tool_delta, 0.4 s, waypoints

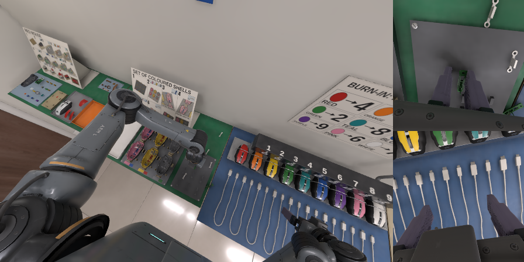R 422 648 -106, 14 94 31, 91 0 -42, 94. L -6 768 142, 0 100 0, 86 0 -51, 24. Base. Head 25 66. Camera 795, 0 91 41, 100 0 0

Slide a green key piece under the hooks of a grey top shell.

R500501500500500500500 L486508497500500501500 B500500500 E499500
